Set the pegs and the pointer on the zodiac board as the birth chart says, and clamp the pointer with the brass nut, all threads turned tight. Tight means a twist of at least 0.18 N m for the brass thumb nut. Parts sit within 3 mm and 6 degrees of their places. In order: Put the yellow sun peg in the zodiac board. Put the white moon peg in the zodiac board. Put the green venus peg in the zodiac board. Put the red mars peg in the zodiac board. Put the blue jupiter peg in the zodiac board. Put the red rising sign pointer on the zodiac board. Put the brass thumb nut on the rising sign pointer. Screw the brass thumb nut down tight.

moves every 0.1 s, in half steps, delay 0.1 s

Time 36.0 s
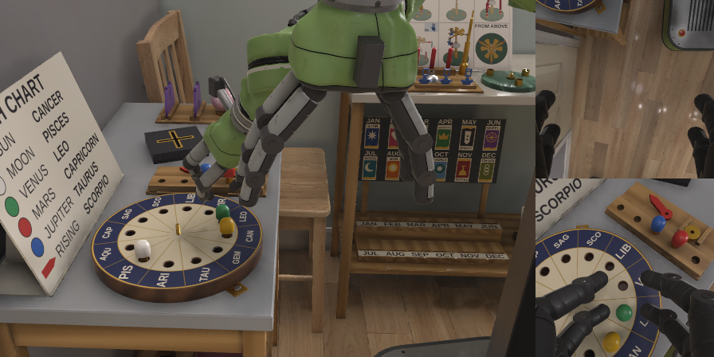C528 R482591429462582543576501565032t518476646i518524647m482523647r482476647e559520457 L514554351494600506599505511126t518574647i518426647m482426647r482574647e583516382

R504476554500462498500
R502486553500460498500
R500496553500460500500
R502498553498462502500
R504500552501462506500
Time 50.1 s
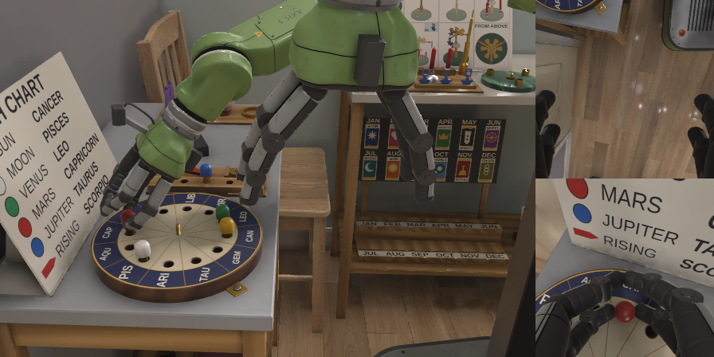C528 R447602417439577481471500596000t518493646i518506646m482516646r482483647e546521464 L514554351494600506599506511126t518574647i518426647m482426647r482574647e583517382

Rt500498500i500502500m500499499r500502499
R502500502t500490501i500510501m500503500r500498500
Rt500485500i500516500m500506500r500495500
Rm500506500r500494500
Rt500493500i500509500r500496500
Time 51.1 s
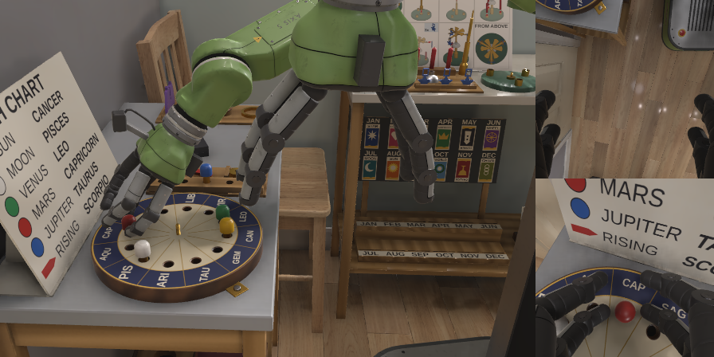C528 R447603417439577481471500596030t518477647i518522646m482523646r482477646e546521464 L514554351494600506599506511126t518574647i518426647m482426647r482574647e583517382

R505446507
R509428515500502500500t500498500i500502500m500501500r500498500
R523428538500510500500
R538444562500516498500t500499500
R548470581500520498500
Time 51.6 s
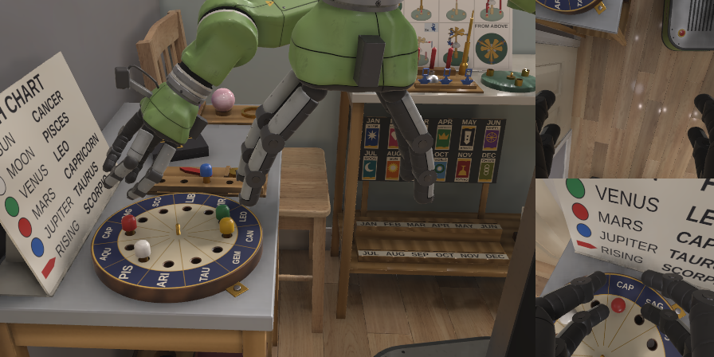C528 R451588424439577485476500597033t518475647i518524646m482524646r482475647e556522470 L514554351494600506599505511126t518574647i518426647m482426647r482574647e583517381

R551488588502522500500
R553500590502522500500
R553500590500522500500
R554502592500524500500
R553506588502524500500
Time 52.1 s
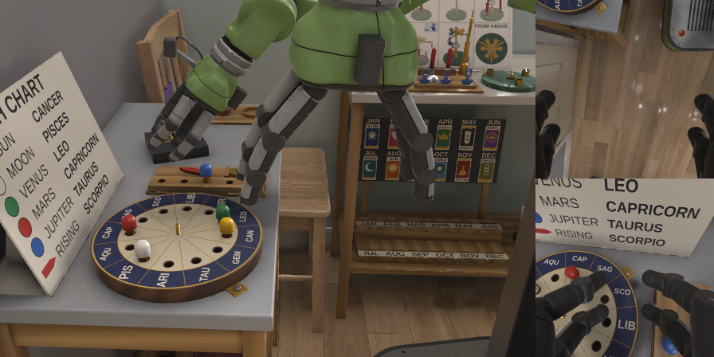C528 R463586444437578495493501600033t518476647i518524646m482524646r482475647e570525479 L514554351494600506599506511126t518574647i518426647m482426647r482574647e583517381

R544520573502520502500
R533538555502514502500
R518544531500508500500
R507536513
R502520502
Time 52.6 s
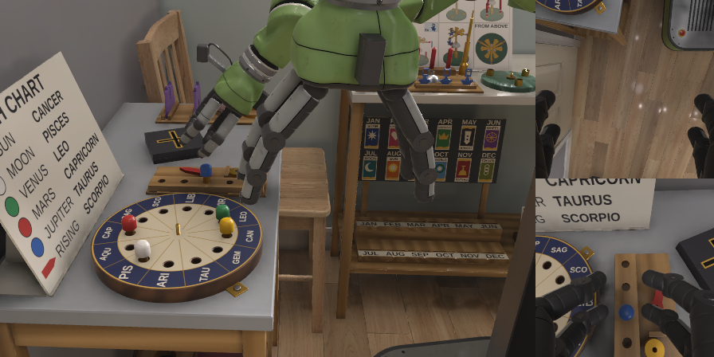C528 R472594459437578503506500600033t518476647i518524646m482524646r482475647e581529486 L514554352494600506599506511126t518574647i518426647m482426647r482574647e583517381

hold
hold
R502498502
R502500502
R500510502
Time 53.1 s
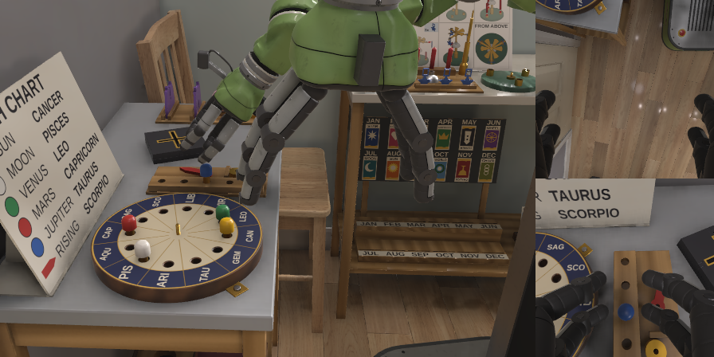C528 R472595459437578504506500600033t518476647i518524646m482524646r482475647e581529485 L514554352494600506599506511126t518574647i518426647m482426647r482574647e583517381

R500520502
R502528502
R502530502
R502528502
R502522502
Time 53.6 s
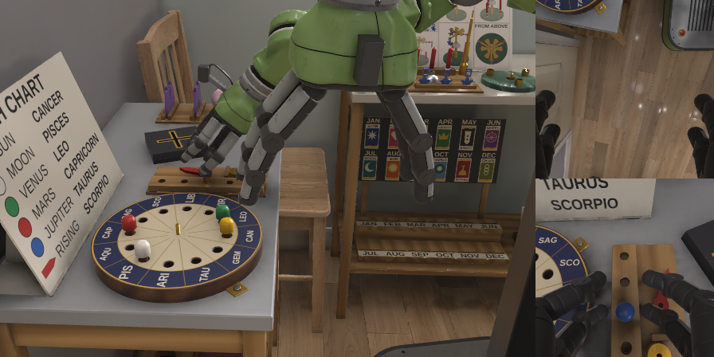C528 R472602459437578504506500600033t518476647i518524646m482524646r482475647e579531485 L514554351494600506599506511126t518574647i518426647m482426647r482574647e583517381

R502512502
hold
hold
Rt500503500i500498500m500498500r500503500
Rt500505500i500496500m500496500r500505500
Rt500505500i500496500m500496500
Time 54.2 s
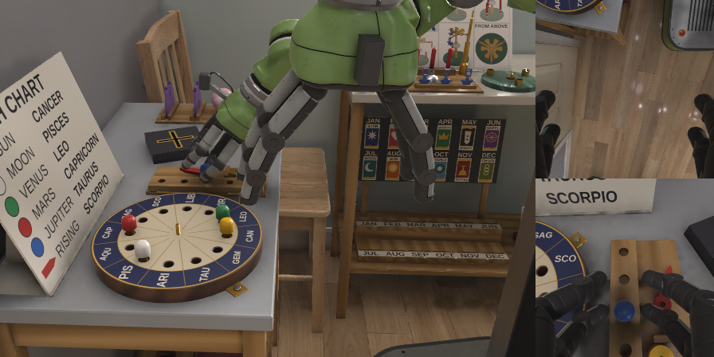C528 R472604459437578504506500600029t518478647i518523646m482523646r482477647e579531485 L514554352494600506599506511126t518574647i518426647m482426647r482574647e583517381

Rt500505500i500496500m500496500r500505500
Rt500505500i500496500m500496500r500505500
Rt500505500i500496500m500496500r500505500
Rt500505500i500496500m500496500r500505500
Rt500505500i500496500m500501500r500501500
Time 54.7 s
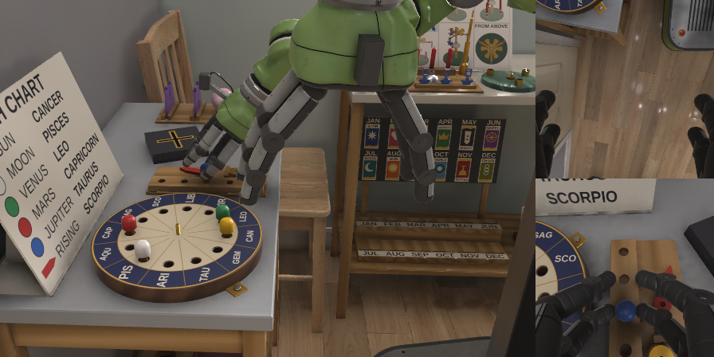C528 R472604459437578504506500600015t518486647i518517646m482518647r482483647e579531485 L514554351494600506599506511126t518574647i518426647m482426647r482574647e583517381

Rt500505500i500496500m500501500
Rt500505500i500496500r500500499
Rt500505500i500496500
Rt500505500i500495500
Ri500495500
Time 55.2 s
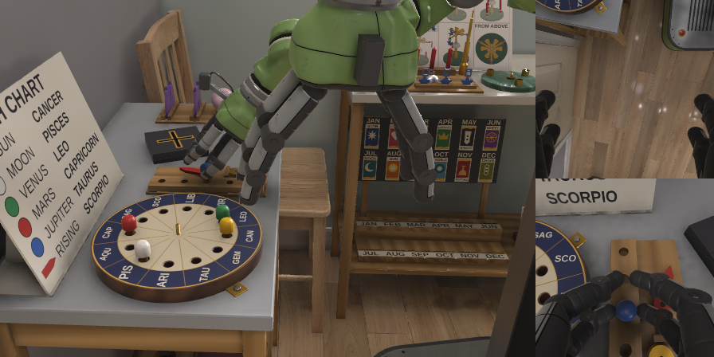C528 R472604459437578504506500600001t518494647i518511646m482519647r482483646e579531485 L514554352494600506599506511126t518574647i518426647m482426647r482574647e583517381

Ri500495500
Ri500495500
Rt500502499i500498499m500497499r500501500
R502496500t500504498i500495497m500494498r500505499
R502482500
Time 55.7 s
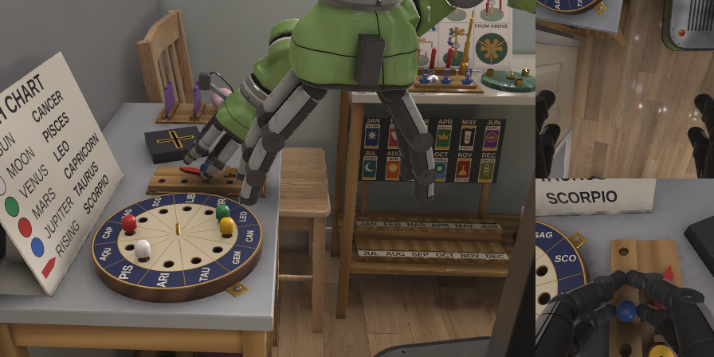C528 R472604459437578504506500600000t518495647i518508647m482518646r482483646e579531485 L514554351494600506599506511126t518574647i518426647m482426647r482574647e583517381

R500462500i500495498
R501434496t500504498
R502414487500496500500
R503410463502488500500e499470496 Le498502500
R502422436502480498500
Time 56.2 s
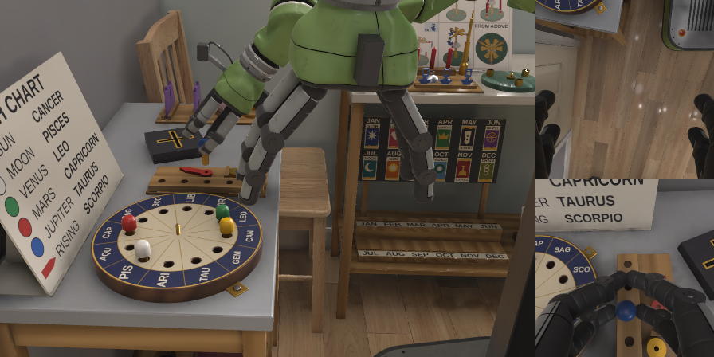C528 R472587455437578501502500600000t518496646i518508646m482518646r482484646e581527485 L514554352494600506599506511126t518574647i518426647m482426647r482574647e583517381

R502448412501472496500
R503474396499468494500t500503499
R504492391499466496500i500496498
R504496389498464498500
R506500389498464500500
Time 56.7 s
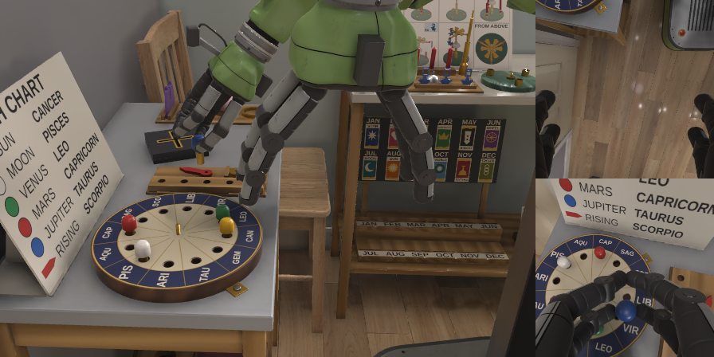C528 R472580428441580485474500597000t518496646i518508646m482518646r482484647e574523479 L514554351494600505599506511126t518574647i518426647m482426647r482574647e583517381

R506500389498464502500
R504510393496464503500
R504524402496468503500
R504552426497476505500
R504574455496484503500t500502499
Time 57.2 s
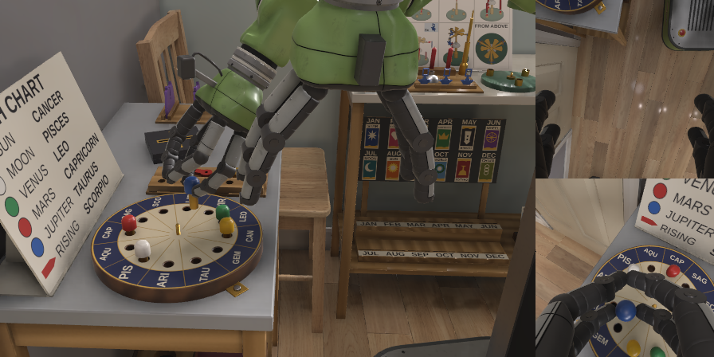C528 R473583403446578469450499587000t518496646i518509646m482518646r482484647e568523471 L514554351494600505599506511126t518574647i518426647m482426647r482574647e583517381

R503570481
R502548498498498500500
R503526504
hold
hold
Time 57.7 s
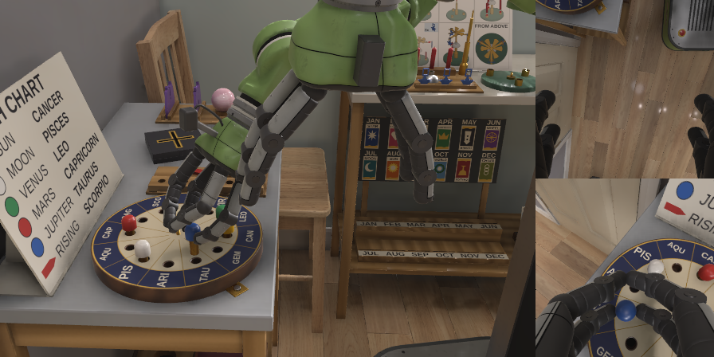C528 R473597399447577466446500584000t518496646i518508646m482518646r482484647e564526467 L514554351494600506599506511126t518574647i518426647m482426647r482574647e583517381

hold
hold
R503508504
R505518503
R504520501
R502514500
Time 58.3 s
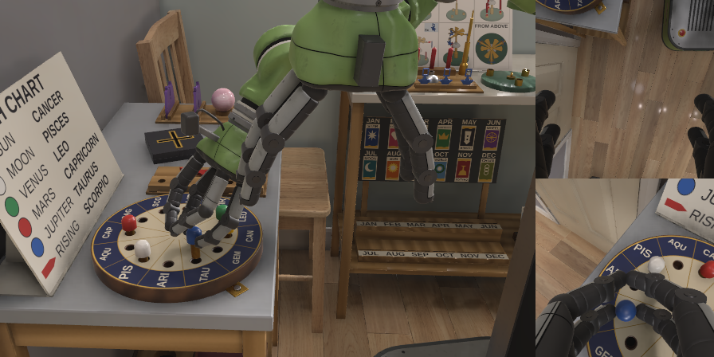C528 R474599399447578466446500584000t518496646i518508646m482518646r482484647e564526467 L514554351494600506599506511126t518574647i518426647m482426647r482574647e583517381

R500508502
hold
R502500502
hold
hold
Ri500497499
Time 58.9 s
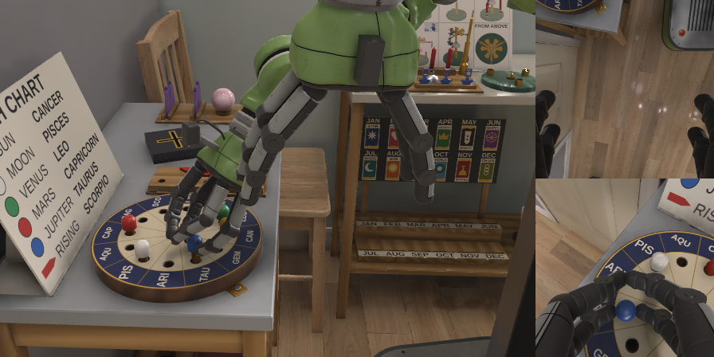C528 R474601399447577466446500584000t518496646i518508646m482518646r482484647e563526467 L514554351494600506599506511126t518574647i518426647m482426647r482574647e583517381

hold
R500504502
R500508502
R502512502
R502510502
Rt500496499i500501499m500498499r500502499
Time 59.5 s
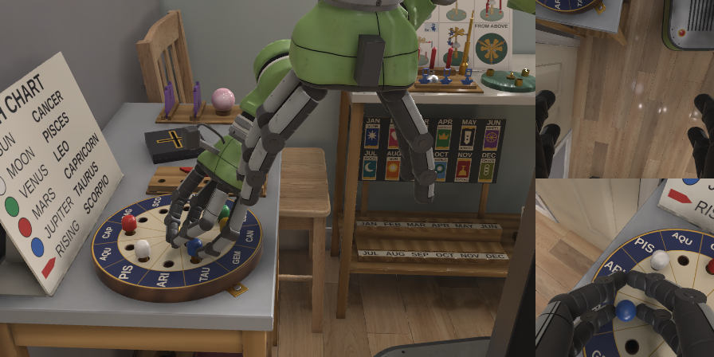C528 R474603399447578466446500584000t518496646i518509646m482518646r482484647e563527466 L514554351494600506599506511126t518574647i518426647m482426647r482574647e583517381

Rt500487500i500510500m500502500r500497500
Rt500481500i500515500m500505500r500494500
Ri500514501m500505501r500494500
hold
Rt500498500i500503500
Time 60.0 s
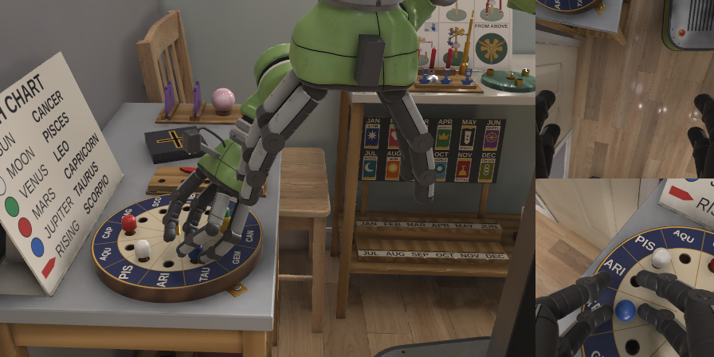C528 R474604399447577466446500584029t518477646i518522646m482522647r482478647e563527466 L514554351494600506599506511126t518574647i518426647m482426647r482574647e583517381

hold
R500496502
R502482502t500501500i500499500
R503464504
R500438512500502498500
R497420525500508492500t500502500i500498500m500496499r500503500
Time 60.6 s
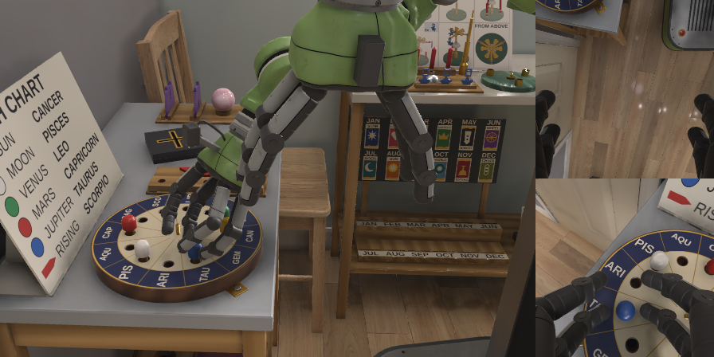C528 R474599399447578466446500584030t518477646i518523646m482523647r482477647e564526468 L514554351494600506599506511126t518574647i518426647m482426647r482574647e583517381

R492424552498518480500t500504500i500495500m500494499r500505500
R485442582498526470500t500504500m500494500
R482460601499532464500t500504500i500495500m500496500r500505500
R482470609501536461500t500504500i500495500m500496500r500505500
R486478610504540465500t500504500
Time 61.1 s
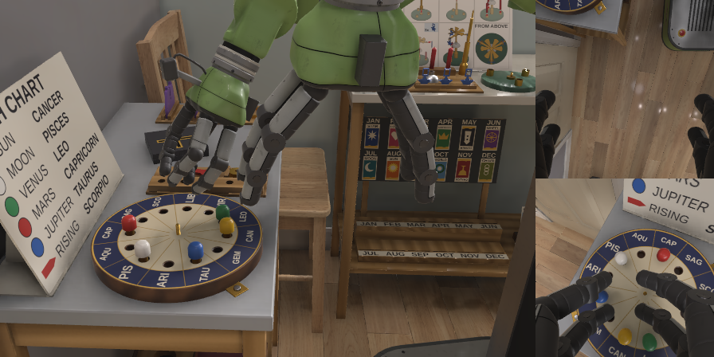C528 R471584417460588474465512593020t518482646i518518646m482517647r482483647e562520473 L514554351494600506599506511126t518574647i518426647m482426647r482574647e583517381

R489482612506540466500t500503499i500495498m500495498r500505498
R493484615506542468500t500501500i500499500m500499500r500501500
R495486615506542468500t500501500i500497499m500497499r500503499
R497486613507540470500t500504499i500493498m500493498r500507498
R499488612509540472500t500500501i500501501m500501501r500499501
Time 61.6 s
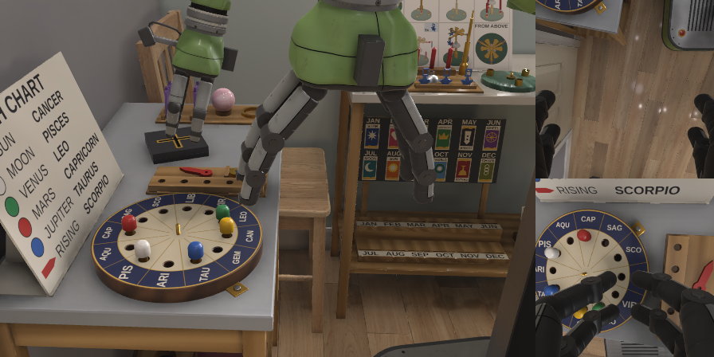C528 R469580446480597488504513599011t518486646i518513646m482512646r482487646e554514478 L514554351494600506599506511126t518574647i518426647m482426647r482574647e583517381

R498488608509538474500t500499501
R500490600508536476500m500505502
R501494579506528480500
R502496553506520487500r500499500
R503496528
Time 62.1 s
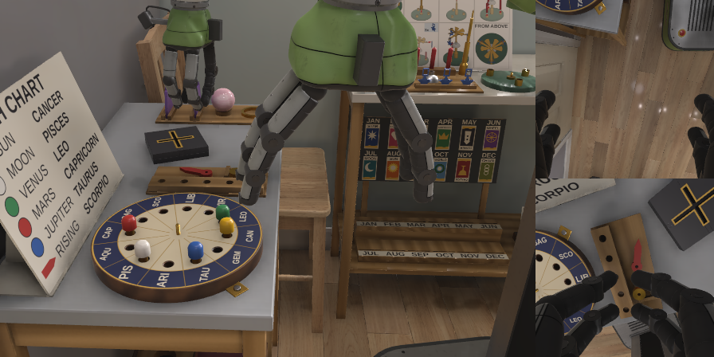C528 R469578470498600497534504594013t518486647i518514647m482514647r482486647e546509484 L514554352494600506599506511126t518574647i518426647m482426647r482574647e583517381

R504498509502504498500
hold
R502498500
R502500502
R502506502 L502506502
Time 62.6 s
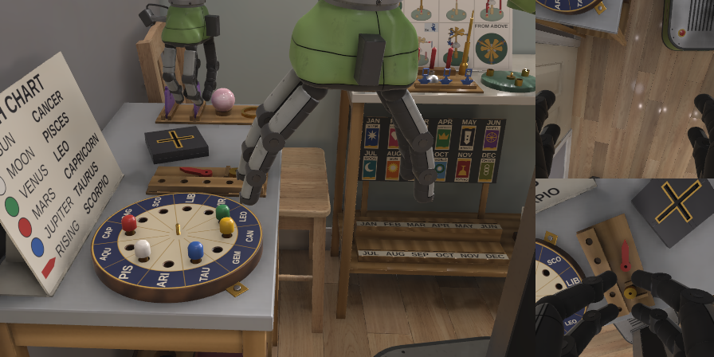C528 R469578472499600498537502593013t518486647i518514647m482514647r482486647e546509484 L514554351494600506599506511126t518574647i518426647m482426647r482574647e583517381

R502520502e493496497 L502520502e500516500
R502518500e493496497 L502518502e498514500
R500508500e494500499 L502508500e498508498
R500502500e496504499 L500502500e498504498
R502502502e496506499 Le498504498
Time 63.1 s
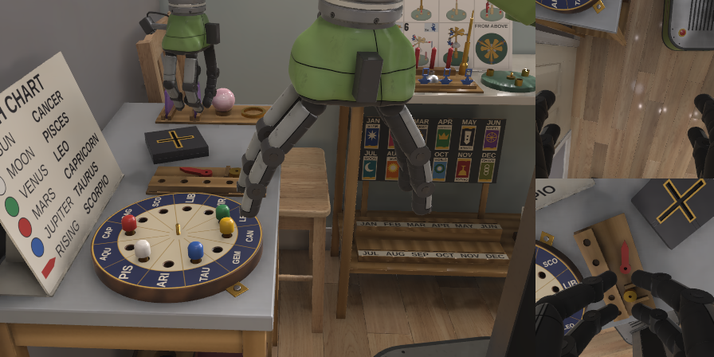C528 R469581472500600498537502593013t518486647i518514647m482514647r482486647e545509484 L514557351494600506599505511126t518574647i518426647m482426647r482574647e583520382

R504502501e498506498 L502502502e498504498
R504502501e496504499 L502502502e498504498
R502504502e496504499 L502504502e498504498
Re496504499 L502504500e498504498
R502504500e496504499 L502504500e498506498
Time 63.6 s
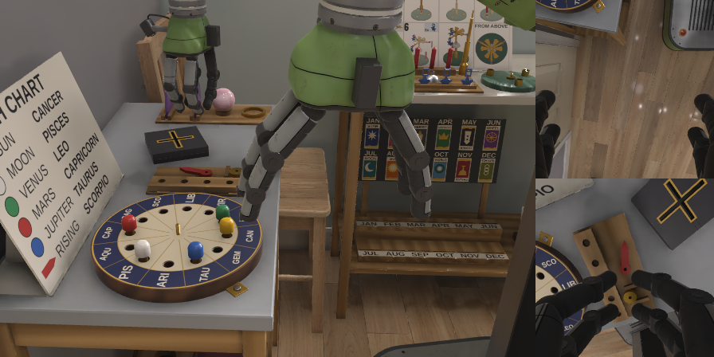C528 R469582473499600498537502593013t518486647i518514647m482514647r482486647e546511484 L514559352494600506599506511126t518574647i518426647m482426647r482574647e583521382

R502504500e496504499 L502502502e498506498
R502504500e496506499 L502504502e498506500
R502502502e496506499 L502504502e498506498
R502504502e496506499 L502504502e498506498
R502504502e496506499 L502504500e498504498
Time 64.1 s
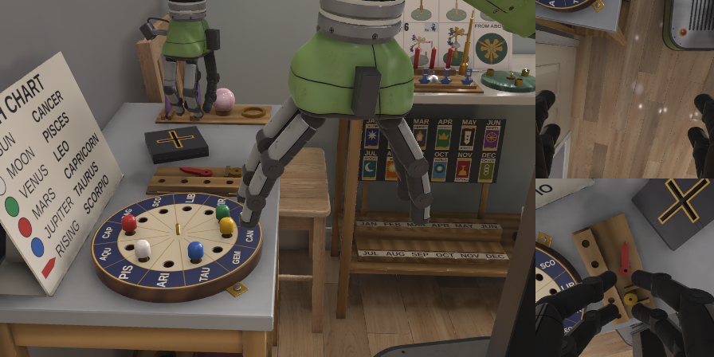C528 R469583472499600498537502593013t518486647i518514647m482514647r482486647e546512484 L514560352494600506599506511126t518574647i518426647m482426647r482574647e583522382

R502504502e496504499 L502504500e498504498
R502504502e496504499 L502504502e498506498
R502506500e496506499 L502504502e498506500
R502506500e496506499 L502504502e498506498
R502504500e496504499 L502504500e498506498
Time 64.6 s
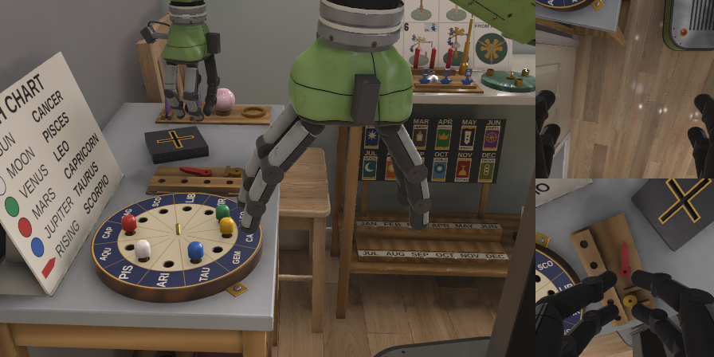C528 R469585473499600498537502593013t518486647i518514647m482514647r482486647e546513484 L514561352494600506599506511126t518574647i518426647m482426647r482574647e583524382

R502504502e496504499 L502504500e498506498
R502504502e496506499 L502506502e498506500
R502504502e496506499 L502506502e498506500
Re496506499 Le498504498
R502502502e496504499 L502502500e498504498
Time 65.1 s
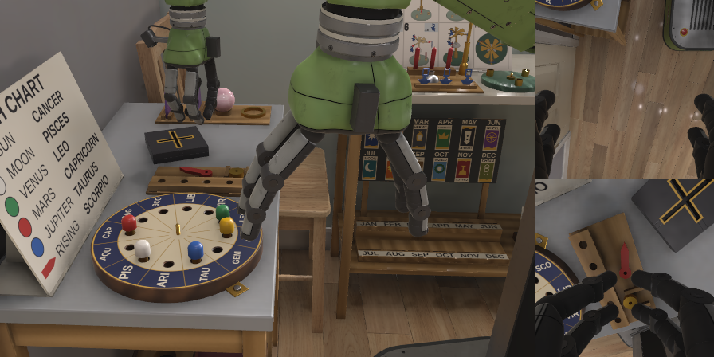C528 R469587473499600498537502593013t518486647i518514647m482514647r482486647e546515484 L514563352494600506599506511126t518574647i518426647m482426647r482574647e583525382

R502504500e496504499 L502504502e498504498
Re496504499 L502502502e498504498
R502502500e496504499 L502502502e498504498
R502504502e496504499 L502502500e498504498
Re496504499 Le498504498
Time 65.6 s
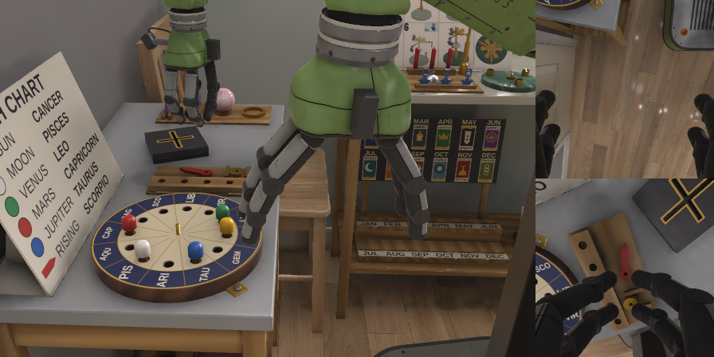C528 R469587472499600498537502593013t518486647i518514647m482514647r482486647e546516484 L514564352494600506599506511126t518574647i518426647m482426647r482574647e583526382

R502502502e496504499 L502502502e498504498
R502504502e496504499 L502504502e498506498
R502506502e496506499 L502506502e498506498
R502506500e496506499 L502506500e498506498
R502502500e498512500 Le498508498
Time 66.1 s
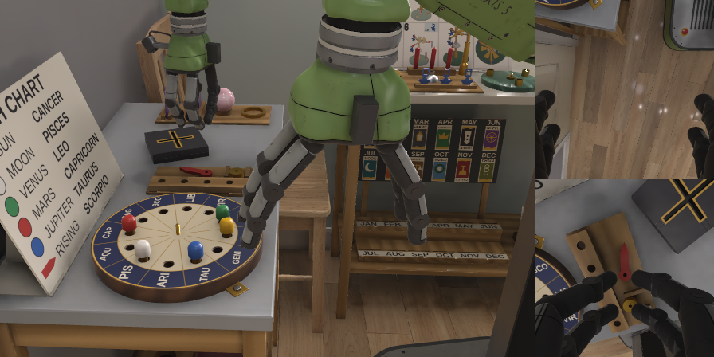C528 R469589473500600498537502593013t518486647i518514647m482514647r482486647e546517484 L514565352494600505599506511126t518574647i518426647m482426647r482574647e583527382

R502508502e496510499 L502508500e498510498
R502510502e496506499 L502510502e498508500
Re496502499 L502504502e498504500
R502502500e496504499 L502502502e498504498
R502504502e496506499 L502504502e498506498
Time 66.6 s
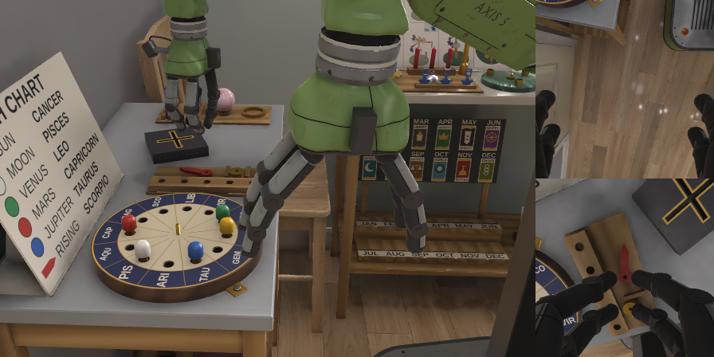C528 R469591473499600498537502593013t518486647i518514647m482514647r482486647e546519484 L514567352494600506599506511126t518574647i518426647m482426647r482574647e583529382

R502506502e496506499 L502506502e498506498
Re496504499 Le496504499
R502502500e496504499 L502502500e496504499
R502504500e498504498 L502504500e498506498
Re498510500 Le498508498
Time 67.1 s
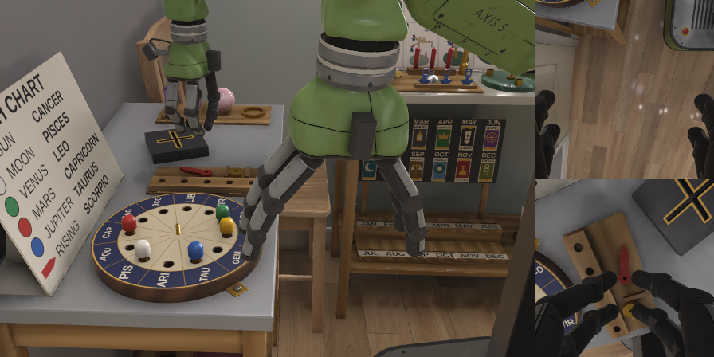C528 R469592473499600498537502593013t518486647i518514647m482514647r482486647e545520484 L514569352494600506599506511126t518574647i518426647m482426647r482574647e583531382

R502508502e496510499 L502508502e498508498
Re496506499 Le498506498
R502504502e496502499 L502504502e498504498
Re498508500 Le496506499
R504508499e496510499 L502508500e498510498
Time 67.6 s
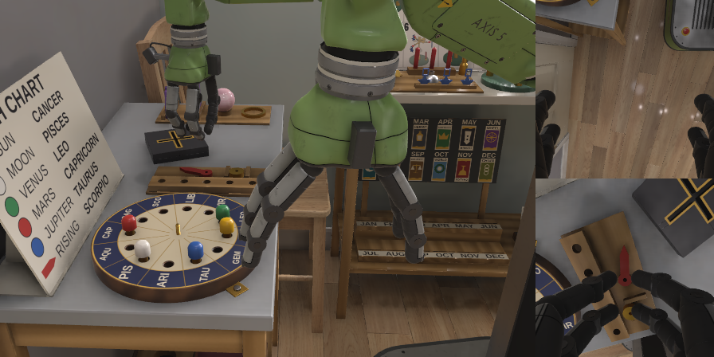C528 R469594473499600498537502593013t518486647i518514647m482514647r482486647e545522484 L514570352494600506599506511126t518574647i518426647m482426647r482574647e583532382

R502510500e496508499 L502510500e498508498
R502504500e496504499 Le498504498
R502502502e496502499 L500502502e498504498
Re496502499 Le498504498
R502502502e496504499 L502502502e498504500
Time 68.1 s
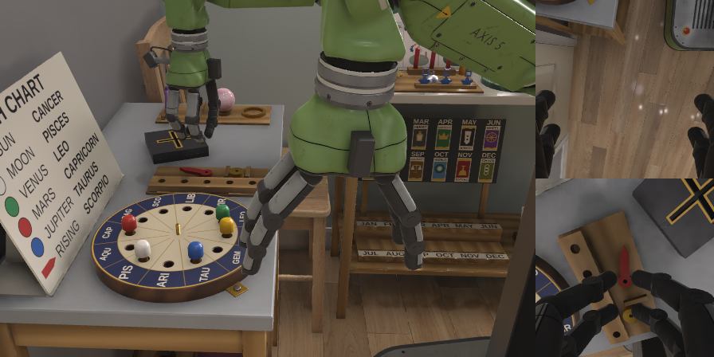C528 R469596473500600498537502593013t518486647i518514647m482514647r482486647e546524484 L514572352494600506599506511126t518574647i518426647m482426647r482574647e583534382

R502504502e498512500 L502504502e498508500
R502510500e496510499 L502512502e498510498
R502508500e496506499 L502508500e498508498
R500504500e496502499 L502504500e498504498
R502502502e498510500 Le498506498
